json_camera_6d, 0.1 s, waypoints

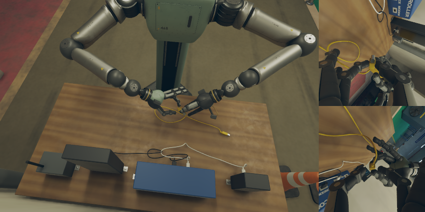R 79 11 851, 86 39 34, 48 -84 -26, 26, tips 0 -23 145, 23 103 129, 0 21 146, -23 102 129. L 121 23 850, -81 42 41, -45 0 -89, 9, tips 0 15 145, 23 -77 146, 0 -12 146, -23 -77 145. Base. Camera 1724, 2 -47 -88
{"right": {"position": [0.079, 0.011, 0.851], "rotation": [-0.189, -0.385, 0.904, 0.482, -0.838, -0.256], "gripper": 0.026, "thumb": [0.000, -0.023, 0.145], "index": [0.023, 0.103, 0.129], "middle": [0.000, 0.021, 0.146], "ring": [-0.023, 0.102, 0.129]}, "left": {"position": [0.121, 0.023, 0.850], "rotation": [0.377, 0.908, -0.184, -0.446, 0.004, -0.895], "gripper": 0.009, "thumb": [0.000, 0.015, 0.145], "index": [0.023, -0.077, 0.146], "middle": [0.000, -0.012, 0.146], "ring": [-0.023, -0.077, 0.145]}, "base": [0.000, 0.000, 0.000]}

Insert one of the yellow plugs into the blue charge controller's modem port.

{"right": {"position": [0.094, 0.015, 0.857], "rotation": [-0.187, -0.383, 0.904, 0.473, -0.842, -0.259], "gripper": 0.026, "thumb": [0.000, -0.022, 0.145], "index": [0.023, 0.103, 0.129], "middle": [0.000, 0.021, 0.146], "ring": [-0.023, 0.102, 0.129]}, "left": {"position": [0.121, 0.023, 0.850], "rotation": [0.377, 0.908, -0.183, -0.446, 0.005, -0.895], "gripper": 0.000, "thumb": [0.000, 0.007, 0.142], "index": [0.023, -0.076, 0.145], "middle": [0.000, 0.001, 0.140], "ring": [-0.023, -0.077, 0.146]}, "base": [0.000, 0.000, 0.001]}
